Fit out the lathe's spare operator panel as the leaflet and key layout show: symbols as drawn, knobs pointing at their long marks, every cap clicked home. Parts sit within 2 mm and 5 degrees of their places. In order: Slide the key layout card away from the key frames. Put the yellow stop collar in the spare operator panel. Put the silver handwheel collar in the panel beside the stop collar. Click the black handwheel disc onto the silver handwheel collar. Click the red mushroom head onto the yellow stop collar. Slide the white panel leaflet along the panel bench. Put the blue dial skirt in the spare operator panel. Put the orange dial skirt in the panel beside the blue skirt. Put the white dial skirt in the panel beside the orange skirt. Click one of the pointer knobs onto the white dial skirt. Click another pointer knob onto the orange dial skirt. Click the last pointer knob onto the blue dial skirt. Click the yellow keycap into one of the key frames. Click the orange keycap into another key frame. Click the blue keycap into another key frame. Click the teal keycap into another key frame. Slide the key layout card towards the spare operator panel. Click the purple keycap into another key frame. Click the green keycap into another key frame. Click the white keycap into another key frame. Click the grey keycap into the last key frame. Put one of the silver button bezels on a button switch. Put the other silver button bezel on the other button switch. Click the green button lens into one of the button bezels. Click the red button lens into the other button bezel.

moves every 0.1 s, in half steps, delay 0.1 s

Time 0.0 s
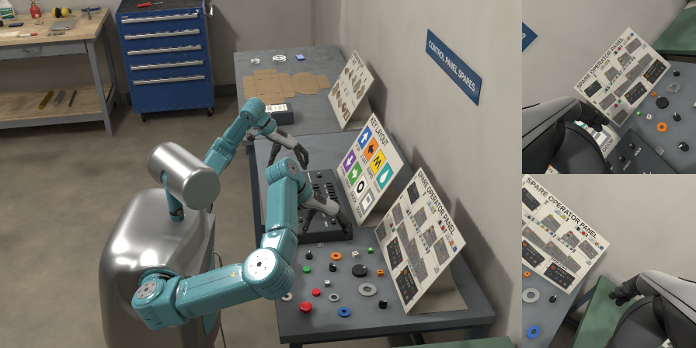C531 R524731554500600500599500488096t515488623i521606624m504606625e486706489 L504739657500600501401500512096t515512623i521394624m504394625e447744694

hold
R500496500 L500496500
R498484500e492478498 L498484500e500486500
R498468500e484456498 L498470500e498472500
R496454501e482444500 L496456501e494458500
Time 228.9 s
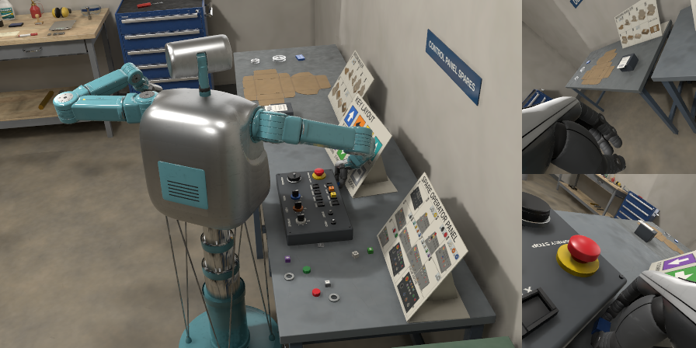C531 R561817745483598495469500595006t515531624i515561626m506544575e565727670 L376741790499600500456500410008t515465625i524442625m506441626e312702721

Rt501508498
Rt501508498i501493498m500500497
R500494500m500500497
R502488500m500500497
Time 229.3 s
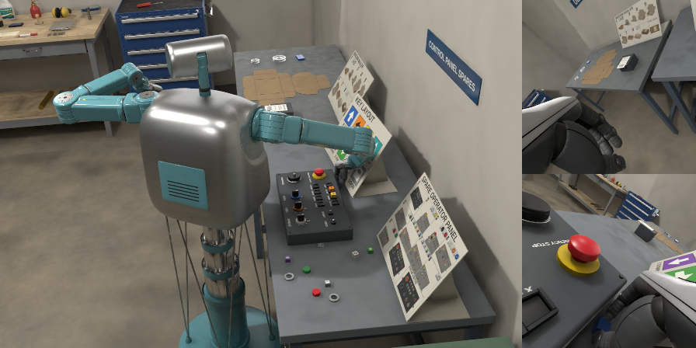C531 R561817744483598495469500595004t515533624i516560625m506544571e565727670 L376741791499600500456500410008t515465625i524442625m506441626e312702721

R504480501m500500497
R504474501
R505466503m500500497
R508460502
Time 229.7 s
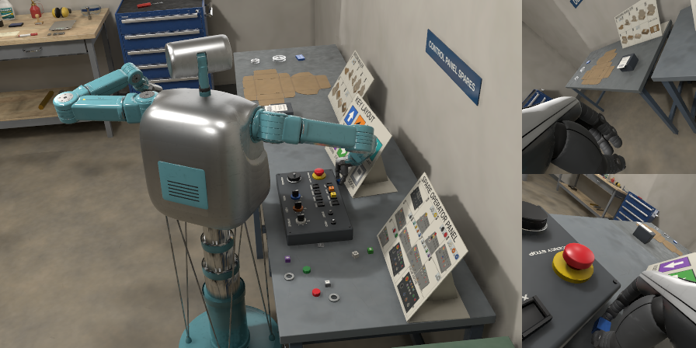C531 R561812745483598495469500595004t516533624i516560625m507544568e566724669 L376741791499600500456500410008t515465625i524442625m506441626e312702721

R508456502m500500497
R508454502
R508454502m500500497
R506458501e507472496
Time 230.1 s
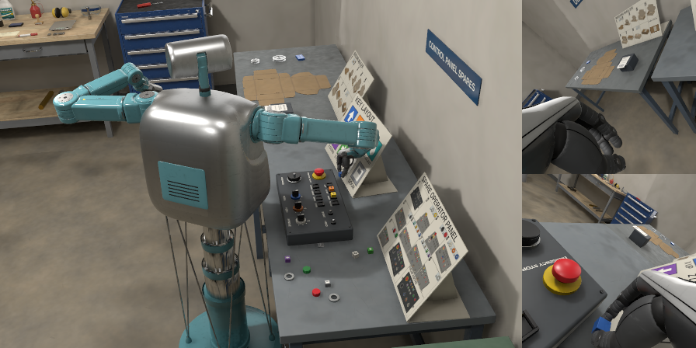C531 R563803745483599495470499595004t516533624i516560625m507544565e568719667 L376741790499600500456500410008t515465625i524442625m506441626e312702721

R504474501
hold
R500500500
hold
hold
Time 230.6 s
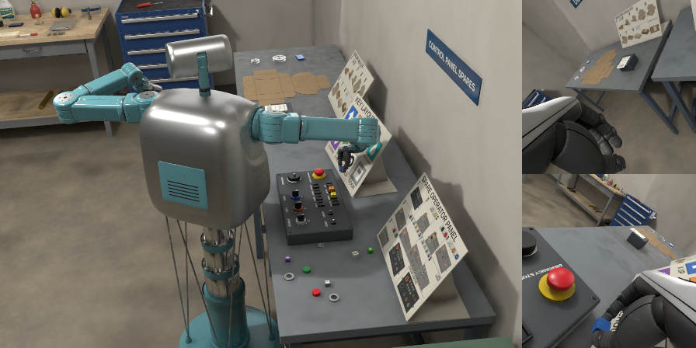C531 R564798745483598495469500595004t516533624i516560625m507544563e569715666 L376741791499600500456500410008t515465625i524442625m506441626e312702721

R500486500500502500500
R500472502500506500500
R495466503500514500500
R493472504500520500500
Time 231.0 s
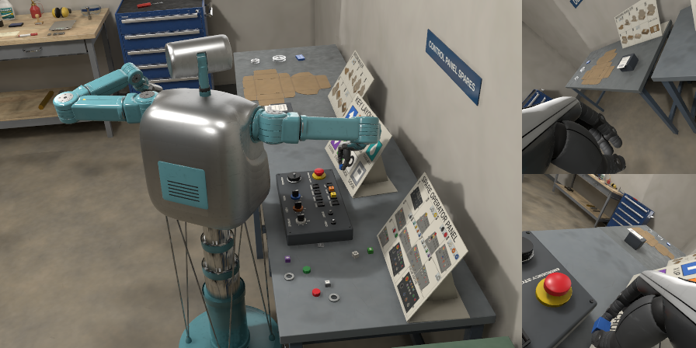C531 R564795746483598496472500596004t516533624i516560625m507544563e569714665 L376741791499600500456500410008t515465625i524442625m506441626e312702721

R488476505500524500500
R486480507500524500500
R479480509500526500500
R474480512500528500500
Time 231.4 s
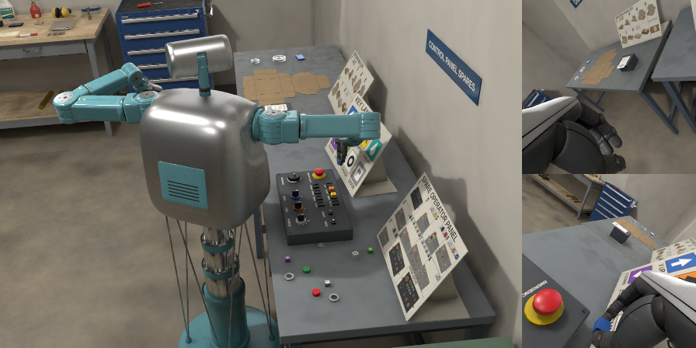C531 R561790747483599498489500599004t516533624i516560625m507544563e570708662 L376741790499600500456500410008t515465625i524442625m506441626e312702721

R469482515500530502500e500472506
R467486517500532502500e500486508
R460488519500534500500e499508504
R457490522500536500500e499522506
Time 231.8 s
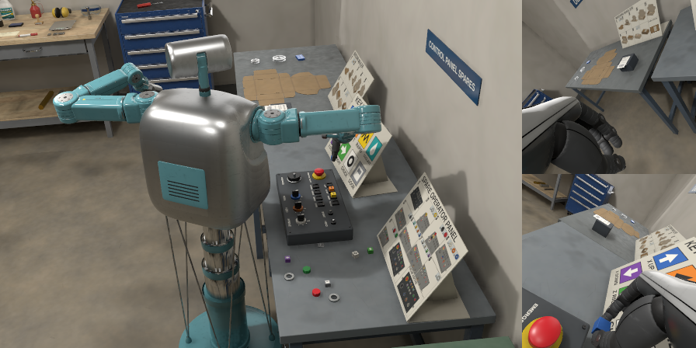C531 R554787750483598502510500599004t516533624i516560625m507544563e570703663 L376741790499600500456500410008t515465625i524442625m506441626e312702721

R457494524500540500500e498524518
R454498526500540500500
R452500529502540500500
R452506527502538500500
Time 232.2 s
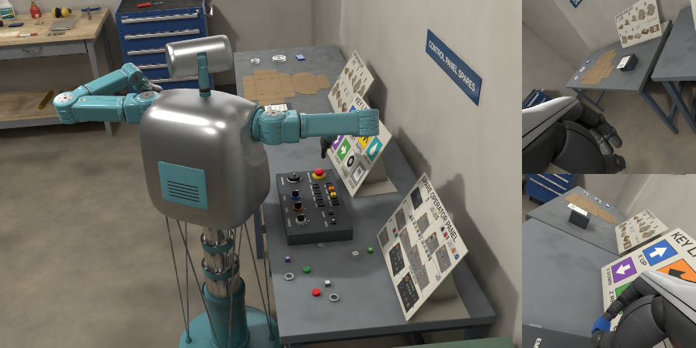C531 R545786755484598506537500593004t516533624i516560625m507544563e570708667 L376741791499600500456500410008t515465625i524442625m506441626e312703721

R450510527500538500500
R448514528500538500500
R446518528500538500500
R446522528500538500500e465532576
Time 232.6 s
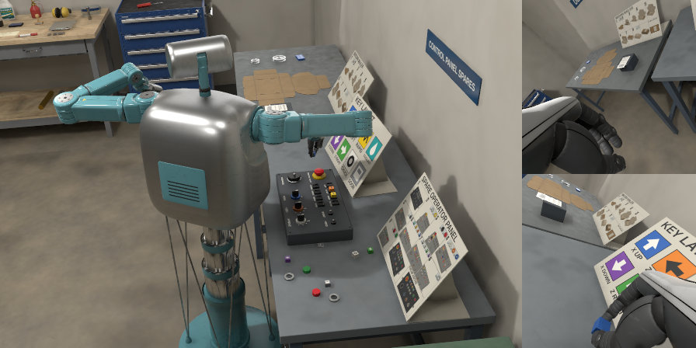C531 R534788761486598511561500579004t516533624i516560625m507544563e567714678 L376741790499600500456500410008t515465625i524442625m506441626e312702721

R446524528500538498500e458532578
R446528528500538498500e450538578
R446530526500538500500e445540573
R448532526500538500500
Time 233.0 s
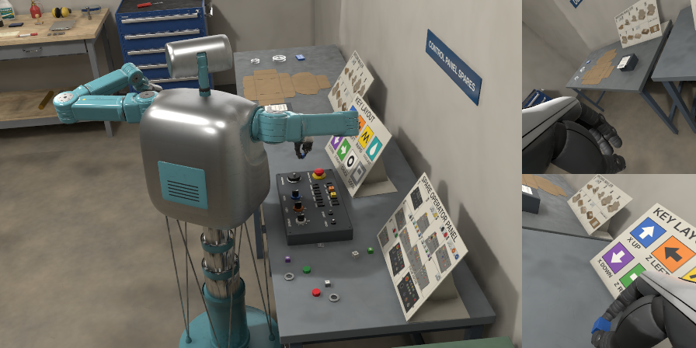C531 R523793767490598514580500560004t516533624i516560625m507544563e558722694 L376741790499600500456500410008t515465625i524442625m506441626e312702721

R448534526500538500500
R448536526500538500500
R450536527500538500500
R453536525500538500500
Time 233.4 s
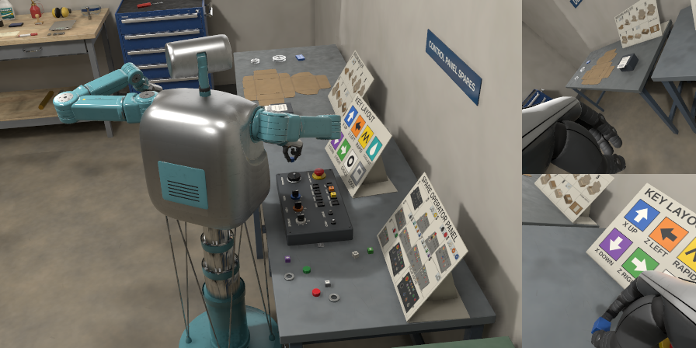C531 R513800773494598516594500535004t516533624i516560625m507544563e544731707 L376741790499600500456500410008t515465625i524442625m506441626e312702721

R457536522500538500500e420530542
R460536521500538498500e419526537
R467534518500538498500
R474530514500536500500
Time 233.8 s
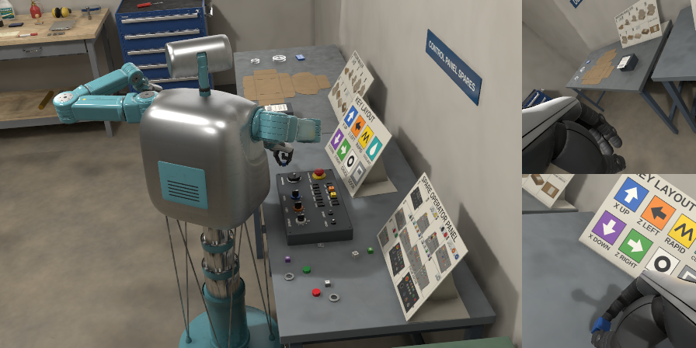C531 R504808777499598517600500508004t516533624i516560625m507544563e528738715 L376741790499600500456500410008t515465625i524442625m506441626e312702721

R484528506500526500500
R493526502
R500522500
R500518500
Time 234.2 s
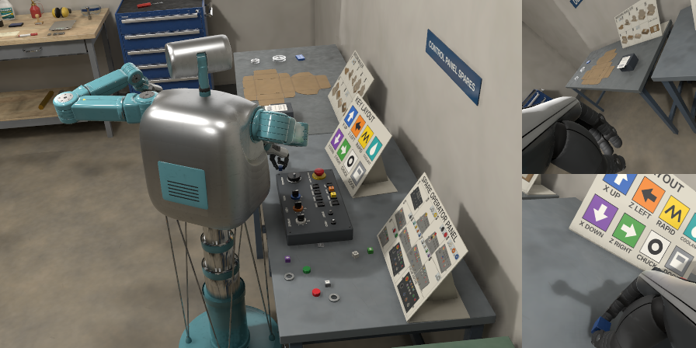C531 R501814779502599517600500493004t516533624i516560625m507544563e516742718 L376741790499600500456500410008t515465625i524442625m506441626e312702721

R500514500
R500510500
hold
hold
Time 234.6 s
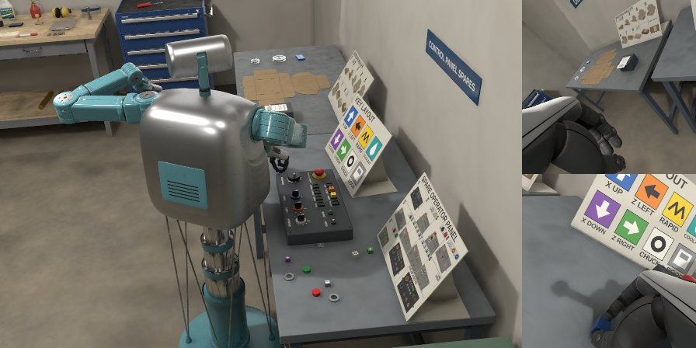C531 R501816779501599517600500493004t516533624i516560625m507544563e515743718 L376741791499600500456500410008t515465625i524442625m506441626e312702721

hold
Rt500504499i501495499m500501500
R500500500t500501500i500499500m500501500
Rt500499500i500501500m500499500
R500502500t500499500i500501500m500499500
Rt500498500i500502500
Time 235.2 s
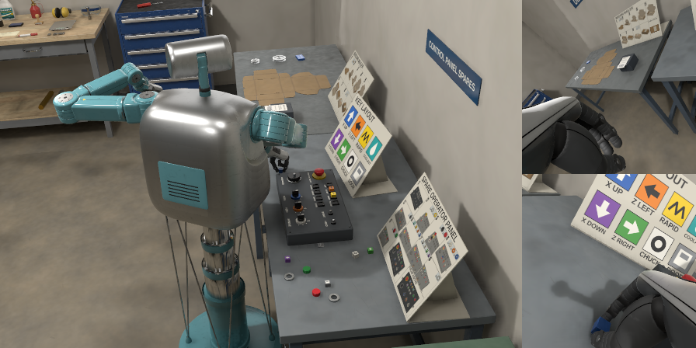C531 R501816779502598517600500493006t515532624i516561626m507545563e515743718 L376741791499600500456500410008t515465625i524442625m506441626e312702721

R500500500t500497500i499502500
Rt500493500i499507500m500500502
Rt500495500m500500504
Rt500496500m500498506
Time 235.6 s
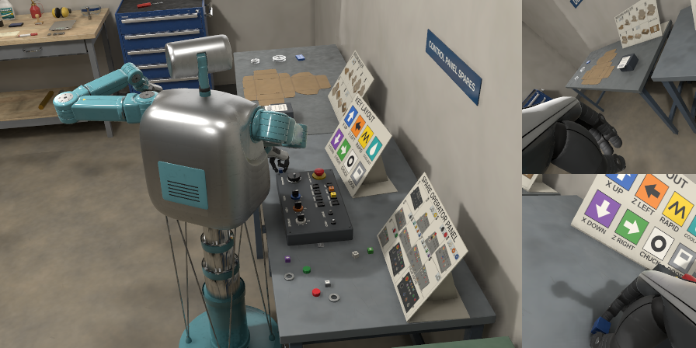C531 R501817779501599517600500493011t515528624i515564626m507544563e515743717 L376741791499600500456500410008t515465625i524442625m506441626e312702721

Rm500500507
hold
Rm499501504
hold
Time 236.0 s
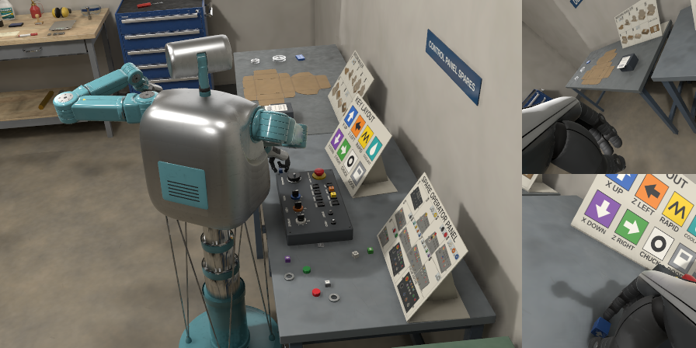C531 R501817779501598517600500493016t515525624i515569626m507543571e515743717 L376741791499600500456500410008t515465625i524442625m506441626e312702721

Rm500500502
R500496500m500500502
R500486498
R500476498498502501500
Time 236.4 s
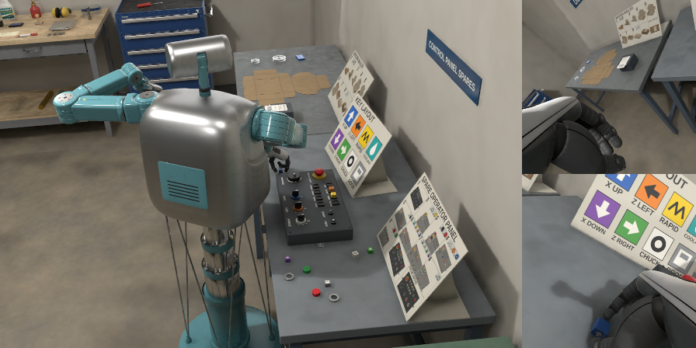C531 R501816779502599517600500493017t515525624i515569626m506543574e515743717 L376741791499600500456500410008t515465625i524442625m506441626e312702721

R500466500489502501500
R499462504479500501500
R499460506475498502500
R500466506479500503500
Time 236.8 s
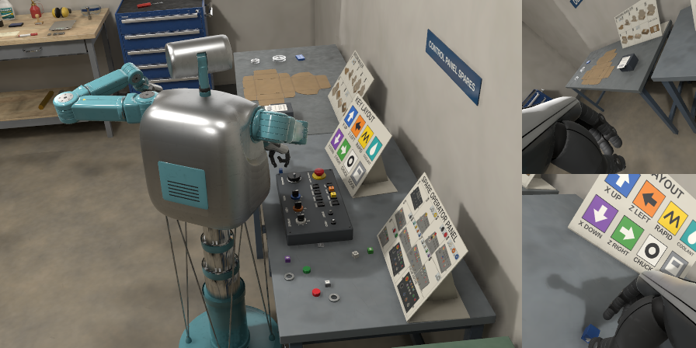C531 R501809779501600508600500493017t515525624i515569626m506543574e515740719 L376741790499600500456500410008t515465625i524442625m506441626e312702721

R499480504
R500494500496500501500
hold
R500500500
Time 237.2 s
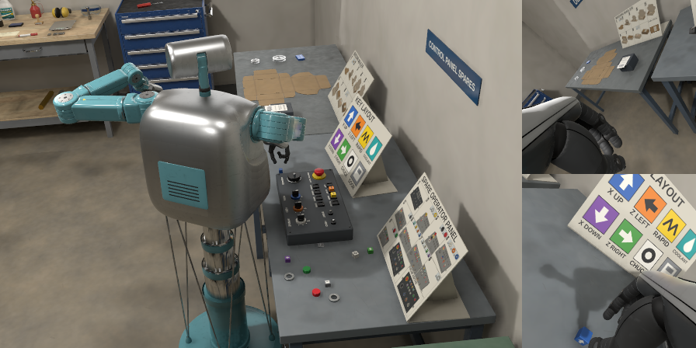C531 R501805779499600500600501493017t515525624i515569626m506543574e513737722 L376741790499600500456500410008t515465625i524442625m506441626e312702721

Ri500500499
R502498500500490498500t500499500i500501499e510492500
R502496500500474498500i500501500
R504494501500464500500
R504494501500462502500
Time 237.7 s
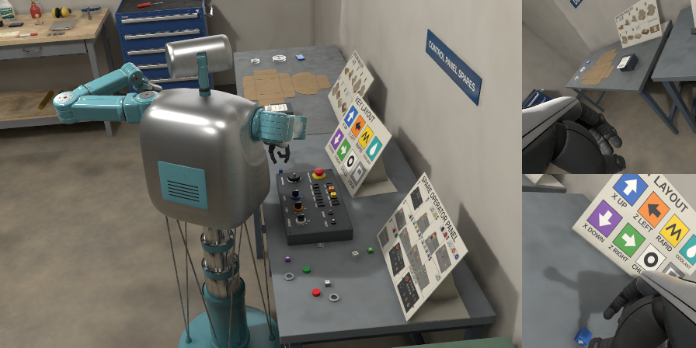C531 R501805779500600500600500501017t515524624i515570625m506543574e516736721 L376741791500600500456500410008t515465625i524442625m506441626e312702721

R506492500500462500500
R506494500500462500500
R506494500500462500500
R506496501500464500500e535482490
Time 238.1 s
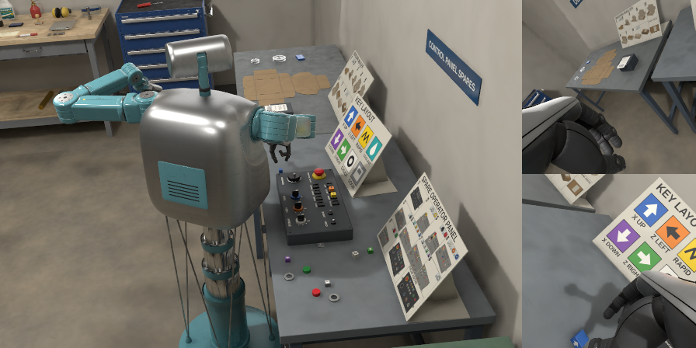C531 R502804779500600500596500528018t515524624i515570626m506543574e524735719 L376741791500600500456500410008t515465625i524442625m506441626e312702721

R508496502500464500500
R508496502500462500500
R506496500500462500500
R508496500500462500500
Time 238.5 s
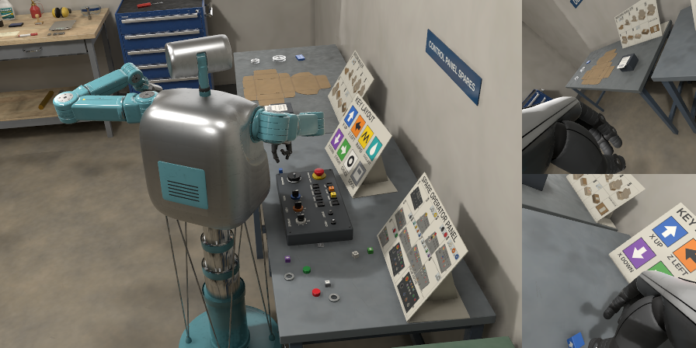C531 R504803779500600500585500553018t515524624i515570626m506543574e532731716 L376741791500600500456500410008t515465625i524442625m506441626e312702721

R508498500500462502500
R508500500500462502500
R506500500500462500500e531482485
R508500502500464500500
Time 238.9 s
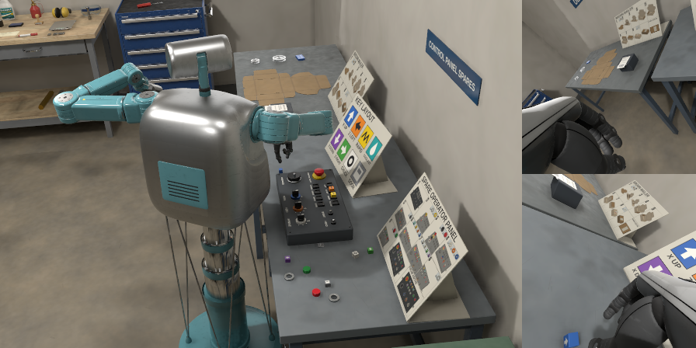C531 R505802779500600500567500574018t515524624i515570626m506543574e539729713 L376741791500600500456500410008t515465625i524442625m506441626e312702721

R508500502500464500500
R508500502500462502500
R508502500500462502500
R508504500500462500500e522484485
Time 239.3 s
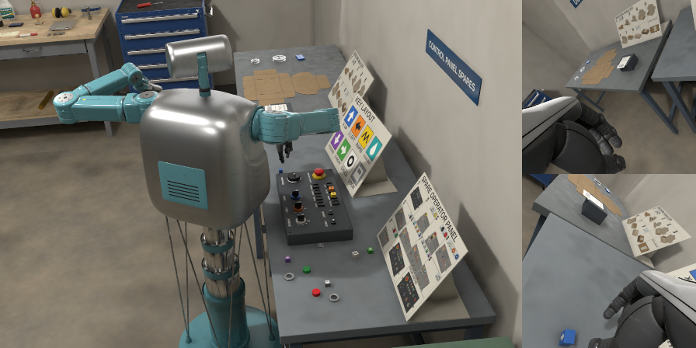C531 R507802779500600500544500590018t515524624i515570626m506543574e544726709 L376741791499600500456500410008t515465625i524442625m506441626e312702721

R506504500502462500500e519482488
R504504501502462500500
R504506501500464500500
R506504501500464500500
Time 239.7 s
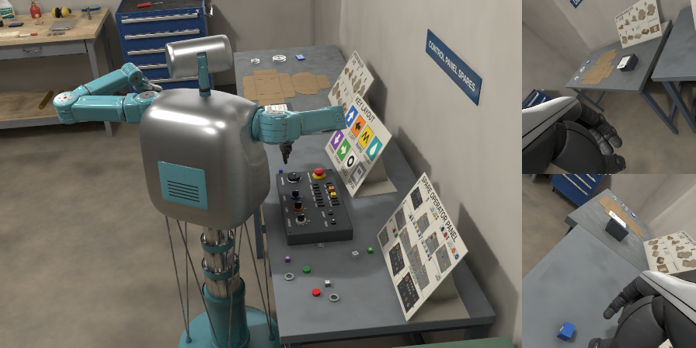C531 R508803779500600500518500598018t515524624i515570626m506543574e548723707 L376741791499600500456500410008t515465625i524442625m506441626e312702721

R504502501500474502500
R502502500500488502500
R500500500
hold
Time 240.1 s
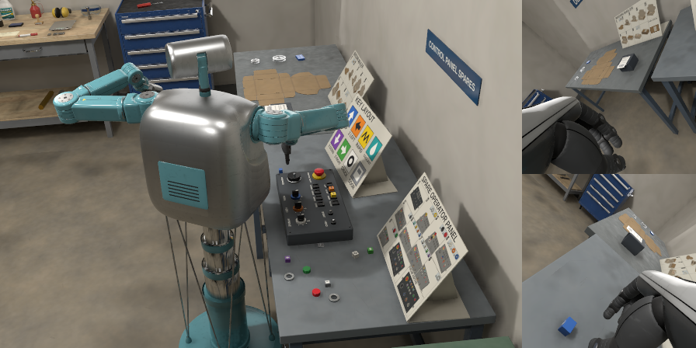C531 R509804780500600500500500600018t515524624i515570626m506543574e550721705 L376741790499600500456500410008t515465625i524442625m506441626e312702721

hold
R488506499499500485500
R478512499499500471500
R471516499499500463500
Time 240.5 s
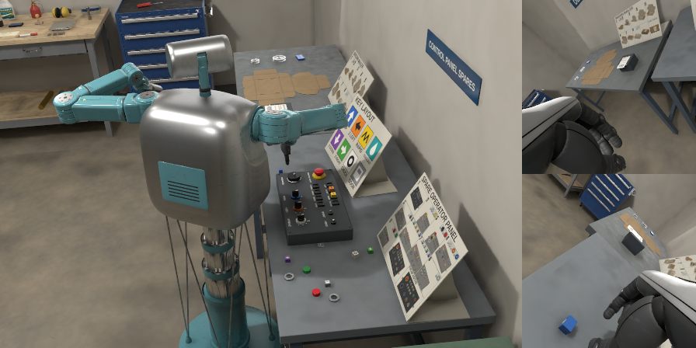C531 R508805779506600500499500600018t515524624i515570626m506543574e549721706 L377741790499600500456500410008t515465625i524442625m506441626e312702721

R473516501501500463500
R473516500501500463500
R473514500501500463500
R473516500499500463500e439530530
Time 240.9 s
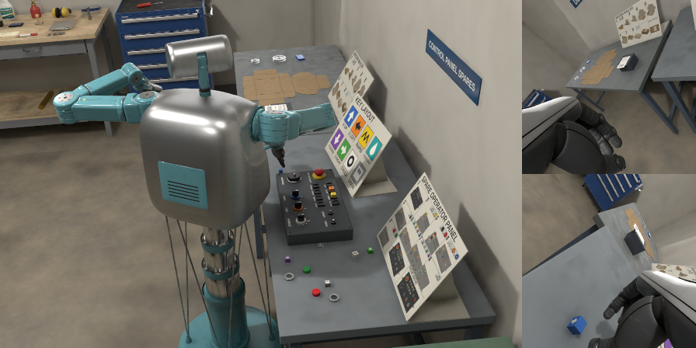C531 R503808779532595500500500600018t515524624i515570626m506543574e539724714 L376741790499600500456500410008t515465625i524442625m506441626e312702721

R473516500499500463500
R473516500501500463500
R473516500501500463500e430534518
R473518500500500465500e430544507
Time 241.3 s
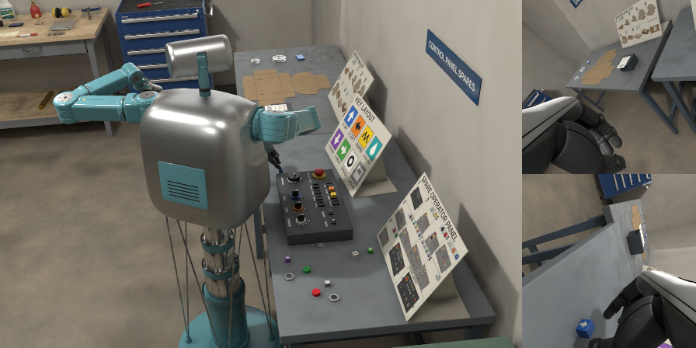C531 R499810779556583500500500600018t515524624i515570626m506543574e526730720 L376741791499600500456500410008t515465625i524442625m506441626e312702721

R477518501500500467500e434548500
R494518500499500477500e463542491
R511520499e494534484
R523522499e509526480
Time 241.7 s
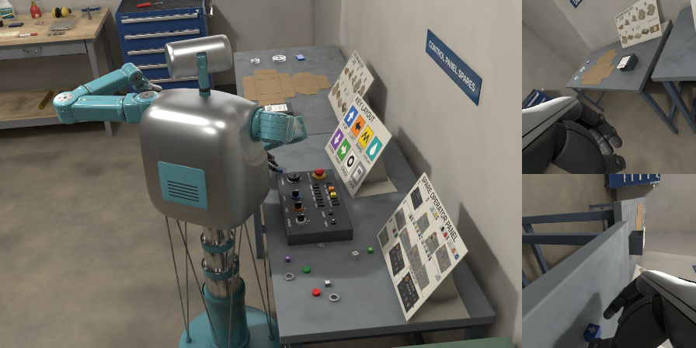C531 R496814779571571500500501600018t515524624i515570626m506543574e514739720 L376741791499600500456500410008t515465625i524442625m506441626e312702721

R523522499e510518484
R513514499
R504506499
hold
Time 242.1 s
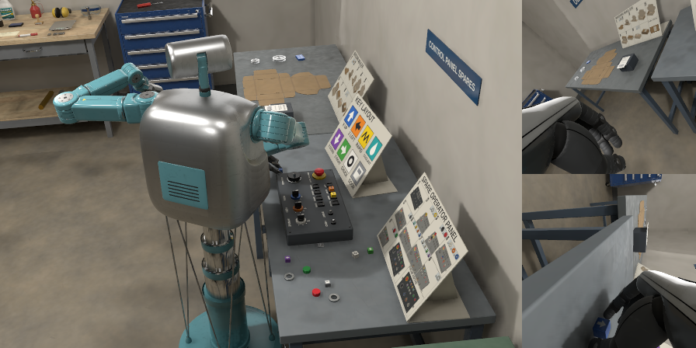C531 R500817779571570500500500600018t515524624i515570626m506543574e515743717 L376741790499600500456500410008t515465625i524442625m506441626e312702721

hold
Rt500505500i500494500
hold
Ri500494500
Rt500504500i500494500
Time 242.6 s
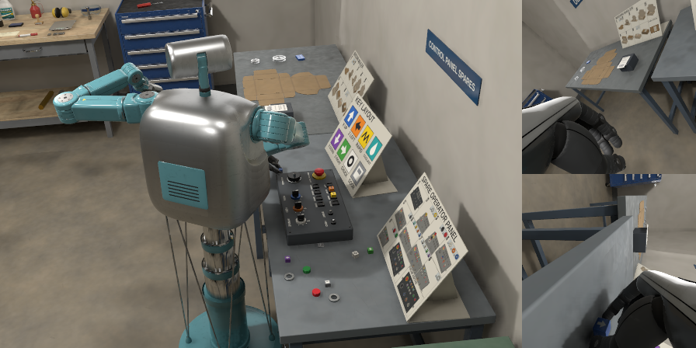C531 R500817779571571500500500600012t515528624i515565626m506543574e516743717 L376741791499600500456500410008t515465625i524442625m506441626e312702721

Rt500504500i501494500
Ri501494500
Rt500500499i500497499
Rt500504499i500494498m500500499
